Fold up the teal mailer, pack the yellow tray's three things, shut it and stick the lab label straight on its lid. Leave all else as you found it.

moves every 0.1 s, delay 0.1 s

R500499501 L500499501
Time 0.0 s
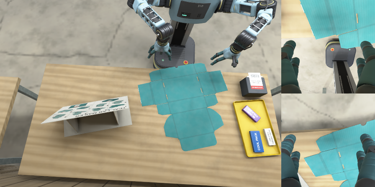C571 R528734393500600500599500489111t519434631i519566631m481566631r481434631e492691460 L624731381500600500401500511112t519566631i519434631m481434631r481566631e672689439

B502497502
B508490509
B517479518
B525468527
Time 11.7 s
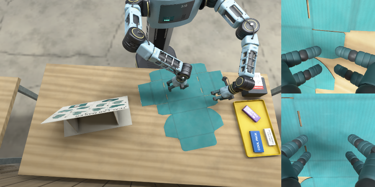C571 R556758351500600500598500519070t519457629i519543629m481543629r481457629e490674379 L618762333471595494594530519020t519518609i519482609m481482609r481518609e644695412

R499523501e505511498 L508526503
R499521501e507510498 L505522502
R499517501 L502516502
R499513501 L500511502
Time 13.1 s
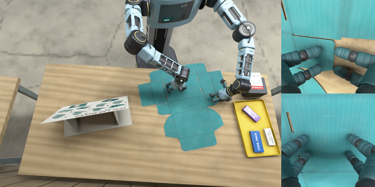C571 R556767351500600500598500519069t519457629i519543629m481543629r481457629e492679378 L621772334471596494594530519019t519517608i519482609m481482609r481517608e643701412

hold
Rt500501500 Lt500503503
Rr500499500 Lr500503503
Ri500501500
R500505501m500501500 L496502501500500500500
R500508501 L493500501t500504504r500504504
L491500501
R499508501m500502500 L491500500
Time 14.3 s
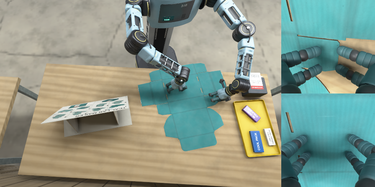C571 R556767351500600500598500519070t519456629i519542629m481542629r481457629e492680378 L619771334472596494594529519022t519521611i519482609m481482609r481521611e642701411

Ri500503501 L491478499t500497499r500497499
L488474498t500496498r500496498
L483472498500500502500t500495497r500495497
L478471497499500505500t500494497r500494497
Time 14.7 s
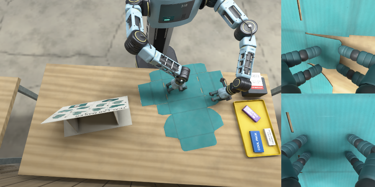C571 R556767351500600500598500519069t519456630i519542629m481542629r481456629e492680378 L618767334472596494594529519024t519523612i519482609m481482609r481523612e643697411

Rt500503500m500504500 L472471495499500508500t500494497r500494496
Ri500504500r500501500 L465474494498500511500t500494497r500494497
L459480493498500512500t500498499i500502499m500503499r500497498
Rt500503500 L456486492498500513500t500498499i500505497m500505497r500496498
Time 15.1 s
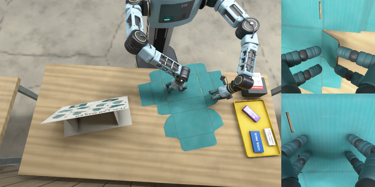C571 R556767351500600500598500519069t519456629i519542629m481543629r481457629e492680378 L612756333466594493592534518019t519518608i519482609m481482609r481518608e643694411

L455494492498500512500m500505497
L455501492498500511500t500500501i500502498m500502498r500499500e486508492
Ri500503501 L457509492498500508500t500503503i500496502m500496502r500503503e483508491
Rm500502501 L460517493t500504503r500504503
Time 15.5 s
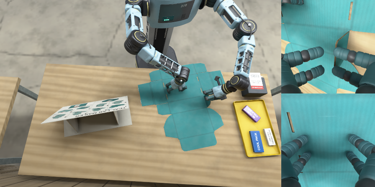C571 R555767351500600500598500519070t519458629i519544629m481544629r481458629e492680378 L599753330455589491587546517013t519515606i519486607m481486607r481514606e640696409

L467525494499500503500t500505503
Rr500499501 L475533496t500504503r500503502
Rr500498500 L482534497
Ri500502500 L489533498
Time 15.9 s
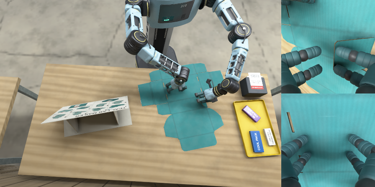C571 R555767351500600500598500519069t519458629i519544629m481544630r481458629e492680378 L588759328451587491585550517021t519519609i519482609m481482609r481518609e634699406

Rt500501500 L494529499
Rm500502500 L497521500
L501499500t500500499
Rt500501501r500498501 L503476500e506486500
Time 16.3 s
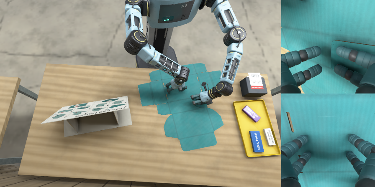C571 R556767351500600500598500519070t519457629i519543629m481543630r481457629e492680378 L585768328451587490585550517021t519518609i519482609m481482609r481518609e630704405

Rm500502500 L505454501t500500501e514475503
L508440504e519469505
L511444517501500498500t500499500e529468512
L516456532501500496500
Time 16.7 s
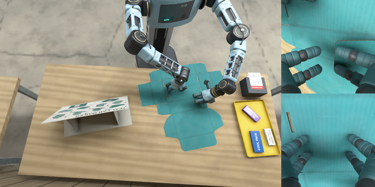C571 R556767351500600500598500519070t519457629i519543629m481543629r481457629e492679378 L586758328451587490585550517021t519518610i519482609m481482609r481518609e634698406

Rm500502500 L524473545502500495500
L532486551502500494500
Rr500498500 L543496551502500494500
L551502547502501493500e543491542
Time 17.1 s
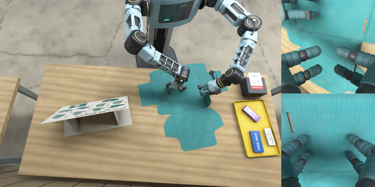C571 R556767351500600500598500519070t519457630i519543629m481543629r481457630e492680378 L591747336455589490587547517020t519518609i519482609m481482609r481518609e647691414

L558506543502501493500
Ri500503501m500501501r500498500 L561509540503501493500
L562514538503500494500
L562518536503500494500
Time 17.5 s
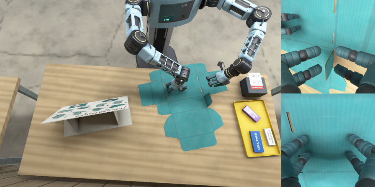C571 R556767351500600500598500519070t519457630i519543629m481543629r481457629e492680378 L606747351461592491590540518020t519518609i519482609m481482609r481518609e660689427

L561525533502500494500
L557531530502500494500e516507532
Rt500502500 L548539524502500494500e511508523
Rm500502500 L538544518502500495500e506509513
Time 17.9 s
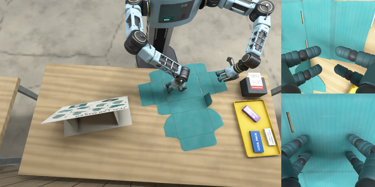C571 R556767351500600500598500519069t519457630i519543630m481543630r481457629e492680378 L627754363467594493592534518020t519518609i519482609m481482609r481518609e667691439

L526543511
L516539506
L508530503
Ri500504500 L504522501500500499500
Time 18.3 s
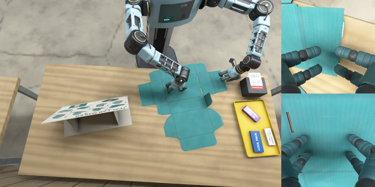C571 R556767351500600500598500519069t519457629i519543630m481543630r481457629e492680378 L637767367470595494593530519020t519518609i519482609m481482609r481518609e669694442

L501514501
hold
hold
hold
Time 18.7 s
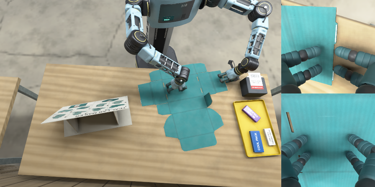C571 R556767351500600500598500519070t519457629i519543629m481543629r481457629e492680378 L638772368471596494594530519020t519517609i519482609m481482609r481518609e668696442

L499502500t500501501r500501501
hold
Ri500504500 Lt500502502
L496501499
L493501498r500502502
L490500498t500502502
L490500498t500502502
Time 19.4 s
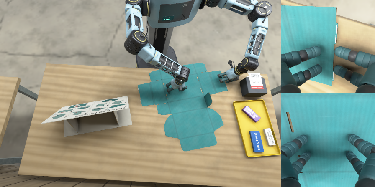C571 R556767351500600500598500519070t519457629i519543629m481543629r481457629e492680378 L638772368472596494594529519020t519517609i519482609m481482609r481517608e668696442

L492497499
L493494499
Rm500502500 L493489499r500500501
Rt500503500 L493484499
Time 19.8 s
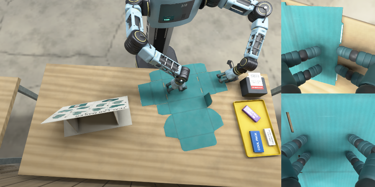C571 R556767351500600500598500519070t519457629i519543629m481543629r481457629e492680378 L636771367472596494594529519022t519520610i519482609m481482609r481520610e668695441

L492479498t500498499r500498499
L490476498t500497498r500496498
L487474497t500496498
Ri500505500 L484474497t500495497r500495498
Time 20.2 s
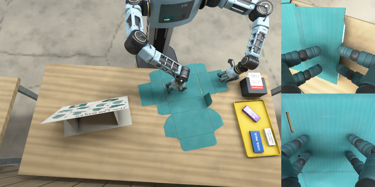C571 R556767351500600500598500519069t519457629i519542629m481543629r481456629e492680378 L635766367472596494594529519024t519522611i519482609m481482609r481522611e668694442

Re503505499 L480475496t500494497r500494497e498490495
Rr500500501 L476477496
Rt500503501 L474480495t500494498r500494498
L474484495
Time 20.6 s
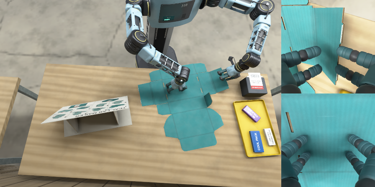C571 R556767351500600500598500519069t519457629i519542629m481543629r481456629e492680378 L632758366472596494594529519022t519519609i519482609m481482609r481519609e668691441

Ri500505501 L480490496
L488495498
L500494500r500500501
L507491504t500501501r500501502
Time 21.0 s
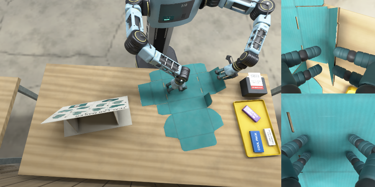C571 R556767351500600500598500519070t519458630i519544629m481544629r481457630e492680378 L626754365472596494594529519017t519515607i519482609m481482609r481515607e667690439

L503492515t500502502r500502502
L492497529t500503501r500503501
Rm500501501 L480504543
L471510551
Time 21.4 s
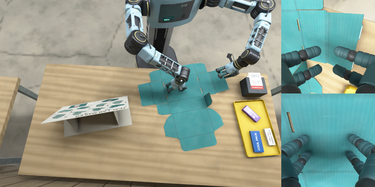C571 R556767351500600500598500519069t519458630i519544629m481544629r481457630e492680378 L626752369471596494594529519019t519517609i519482609m481482609r481516609e669689443

Rt500501500r500498500 L466519552
L465529548e506506518
Ri500503500 L467539539e503507508
Rm500501500 L471544530
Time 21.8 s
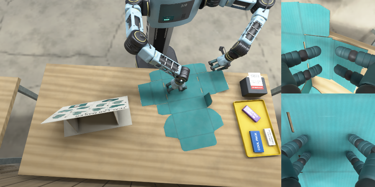C571 R556767351500600500598500519070t519457629i519543630m481543630r481457629e492680378 L617757384472596494594529519020t519518609i519482609m481482609r481518609e671691452

L480540519
Rm500501500 L488532511
L495522504
L499515501
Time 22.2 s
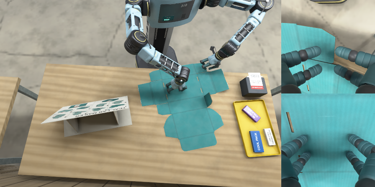C571 R556767351500600500598500519070t519457629i519543629m481543629r481457629e492680378 L610769391472596494594529519020t519518609i519482609m481482609r481518609e671694451

L500509500
hold
Rr500499500
hold
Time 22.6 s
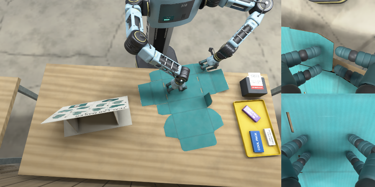C571 R556767351500600500598500519070t519457629i519543629m481543629r481457629e492680378 L610773391471596494594529519020t519518609i519482609m481482609r481518609e671695450

hold
L496500499
L492499498
L490499497
L490498498
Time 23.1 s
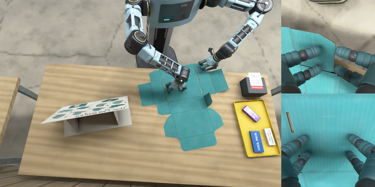C571 R556767351500600500598500519070t519457629i519543629m481543629r481457629e492680378 L609773391471596494594529519020t519518609i519482609m481482609r481518609e671695450

L492495498
L493491499t500499500
L493486498t500498500r500497499
L493482498
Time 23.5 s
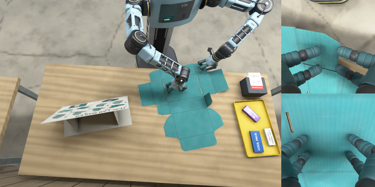C571 R556767351500600500598500519070t519456629i519543629m481543629r481456629e492680378 L608771391471596494594529519023t519521610i519482609m481482609r481521610e671695449

L491477498t500496499r500496499
Rr500501500 L488475497t500495498r500495498
L483473496499501502500t500494498r500494498
L479472495499501504500t500494497
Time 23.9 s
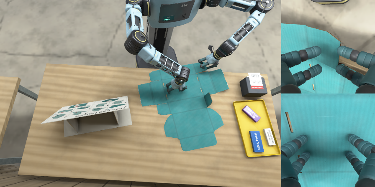C571 R556767351500600500598500519070t519456629i519543629m481542629r481456629e492680378 L606764391472596494594529519023t519521610i519482609m481482609r481521610e671693449

Ri500505501 L473473494498500508500r500494498
Rm500502501 L467475493498500510500t500494498r500494498e496493491
Rt500503500r500502501 L461480492498500512500
L457486491498500513500
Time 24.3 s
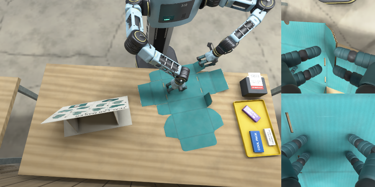C571 R556767351500600500598500519070t518456629i519543629m481543629r481456629e492680378 L599755389465593493592536518017t519515606i519482609m481482609r481515606e670691447

L456493491498500513500t500501502r500501502
L456500491498500512500t500503503r500503503
L457509492t500504503r500504503
Ri500503500m500501500 L460517493t500505503r500504503
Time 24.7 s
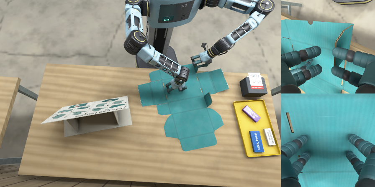C571 R555767350500600500598500519070t518457629i519544630m481543630r481457629e492680378 L586753386454588491587547517016t519513607i519482609m481482609r481513607e668691441

L467526494t500505503r500505503
L475532495r500505503e486510476
L482534497t500501500r500504502
L488533498499500501500r500502501
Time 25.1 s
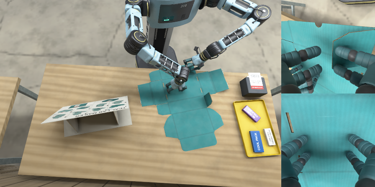C571 R556767350500600500598500519070t518457629i519544629m481543629r481457629e492680378 L576760384452587491585549517020t519518610i519482609m481482609r481518610e664694433

L493529500
Rt500502501m500501500 L498521500t500505500i500495500m500494500r500507500
L501499501t500515507i500484508m500483508r500521508
R500507501t500503496i500497493m500496493r500505493 L503476501t500525519i500476520m500476520r500534520
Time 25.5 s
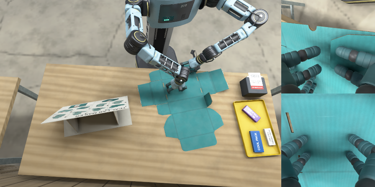C571 R556767350500600500598500519070t518457629i519543629m481543629r481457629e492680378 L573768384451587490585550517022t519519609i519481609m481481609r481519609e661697429

R501502502t500514484i500485483m500485483r500515483 L506456501t500527521m500481518r500536520
R501494502t500515484i500484484m500484484e500501499 L508445500t500524516r500530515e508477512
R498481497t499512487i500487487m500488487r500511487e495489502 L508450495501500497500t500514507m500496504
R492472491t499507492i500491492m500492492r500508492 L507459489502501492500t500500501r500505502
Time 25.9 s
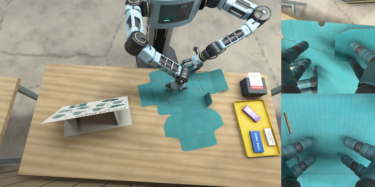C571 R556768351500600500598500519046t519469617i519532617m481532617r481469617e492680378 L575758384451587490585550517071t519546630i519458628m481459628r481550629e663694432

R485474483t500507496i500492495m500492495r500508495 L505473479503501486500t500495499r500491500
R480481476500500499500t500508497i500491497m500491497r500508497 L504484468503500482500t500494497r500488498
R476490471501500497500t500505497i500493496m500492496r500507496 L498495457504500480500r500489498
R473496468501500494500t500503500i500496500m500496500r500504500 L489503450504500480500t500498499
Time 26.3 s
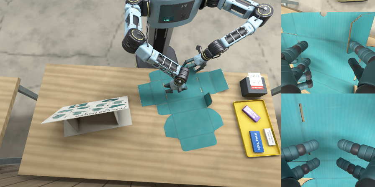C571 R552760345500600500598500519024t518480609i519521609m481521609r481479609e489677378 L578748377464593493591537518071t519544630i519457629m481457629r481547630e660687427

R470499467502500491500t500504498i500494497m500494497r500507497 L478512444503500480500
R467501465502500488500t500499501i500500501m500500501r500500501e472514500 L470520443503500480500e424499447
R465502465502500486500t500500501r500499501 L469528448502500481500
R465503464502500486500 L472534457502500483500
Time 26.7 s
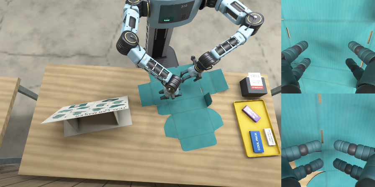C571 R544760335510599503598490519018t518482608i519517608m481516608r481484608e482680378 L573751360484599498597516519070t519543629i519457629m481457629r481543629e643684412

R467506464502500487500i500501501 L479538469501500486500
R469509464501500489500 L487539480500500490500
R473518465501500491500 L493535489499500493500
R477525469500500492500 L498528495
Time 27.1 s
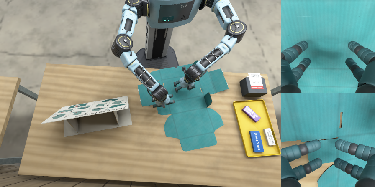C571 R534762323523597505595476519020t518482609i519518609m481518609r481482609e475686378 L567762350498600501598502519070t519543629i519457629m481457629r481543629e623689402

R484528478 L499521499
R490525488 L500514501
R496519496 L501509502
R499515499
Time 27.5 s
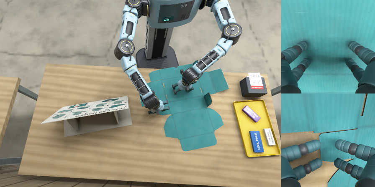C571 R529769316529596506594471519020t518482609i519518609m481518609r481482609e477695378 L566768349500600500598500519070t519543629i519457629m481458629r481543629e619692401

hold
hold
Lm500499501
Li500500501
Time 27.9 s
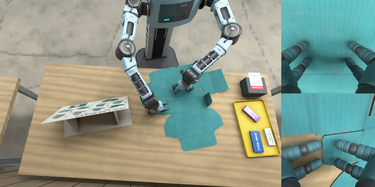C571 R528772316529596505594471519019t518483608i519518609m481518609r481482608e478697378 L566768349500600500598500519070t518543629i519457629m481457629r481543629e619692401

Rt500499501
hold
Rt500498501r500499501
R503501501
R505500501t501498502 Li500499501
R507500501
R508499501r500499501 Lt500499501m500498501
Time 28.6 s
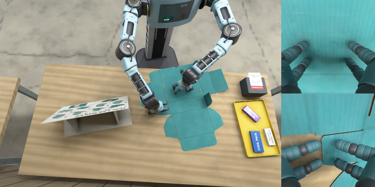C571 R529772316529596505594471519019t518482608i519518609m481518609r481482609e478697378 L566768349500600500598500519070t518543629i519457629m481457629r481543629e619693401

R508497501t500498502
R506493501e504495498
R506488501e502491499
R506482502r500501499 L500509501500500500500
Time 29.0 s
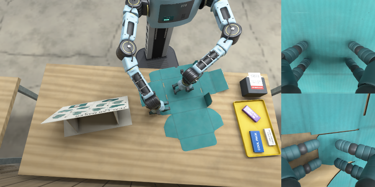C571 R531771316529596505594471519022t519480610i519518609m481518609r481480610e479697377 L566767349500600500598500519070t518543629i519457629m481457630r481543629e619693401

R508477502t499502500r500502499
R511474503t499502499r500503498
R515472504501499498500t500503498r500504498 Lm500497500
R520471505501500496500t500504498
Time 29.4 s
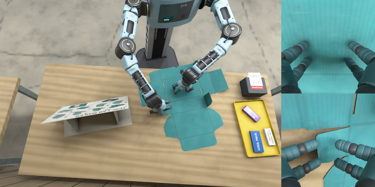C571 R532764317529596505594471519023t518479611i519518609m481518609r481480610e479693377 L566767349500600500598500519070t518544630i519458629m481458630r481543629e619693401

R527472506502500493500t500504498r500504498
R533474507502500490500 Lm500496500
R539478508503500488500t500503499r500503499e509496499 Lt501498500i500498501
R543484509503500487500 Lt501497500
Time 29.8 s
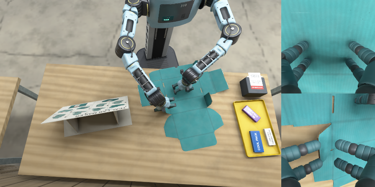C571 R539755318535593507592464519019t518482608i519518609m481518609r481483608e479690377 L566767349500600500598500519070t518544629i519458629m481458629r481543629e619693401

R546492509503500487500t500501501r500500501 Li500497501m500496500
R546500509502500488500t500500502 L501509502
R543509509t500499503r500498502
R539518508501500495500t500498503
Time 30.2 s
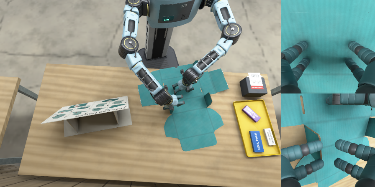C571 R552752321546588509586453518016t518485607i519518609m481518609r481485607e482690377 L566767349500600500598500519070t519543629i519457629m481455629r481542629e619693401

R533526507t500497503r500497502 Lm500501500
R526533506t500496502r500497502 Lt500498501m500502500r500501501
R518534504t500497501r500498501 Lm500503500
R512533503r500499500
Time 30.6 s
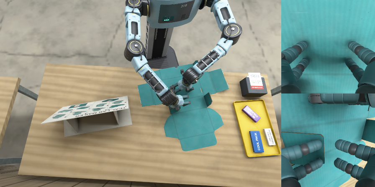C571 R561759323549587510585450517019t518483610i519518609m481518609r481483609e489695377 L566767349500600500598500519070t519543629i519457629m481455629r481542629e619693401

R507529502 Li500499500r500502500
R503521501t500499500 Lt500499500r500502500
R499499500e501496500
R496475500
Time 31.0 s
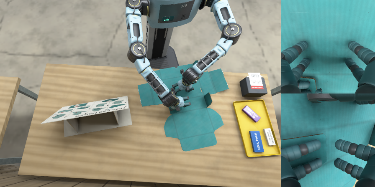C571 R564768323549586510585450517019t518482609i519518609m481518609r481482609e493701377 L566767349500600500598500519070t519543629i519457629m481456629r481543629e619693401

R494453499
R491440500t501499500
R480444506500500501500
R469456514500500503500t500501499e459468504 Lr500502501
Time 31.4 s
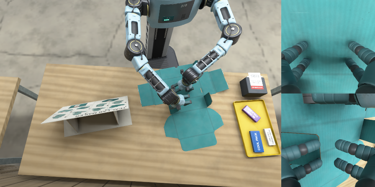C571 R562755323549587509585450517021t519481610i519518609m481518609r481482609e490694377 L566768349500600500598500519070t519543629i519457629m481457629r481543629e619693401

R457472524500500504500e446472509
R449485532500499505500e441475514 Lt500498501
R445496539500499505500 Li500498501m500501500
R444503543500499506500
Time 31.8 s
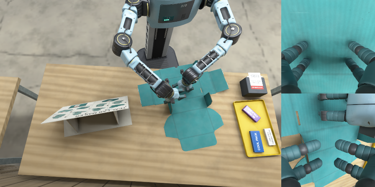C571 R550746329546589508587454518020t519482609i519518609m481518609r481482609e475685379 L566767349500600500598500519070t519543629i519457629m481457629r481543629e619693401

R448507548500500506500
R452511552500500506500e447492529
R458515557500500506500 Lr500502500
R462519560500499506500
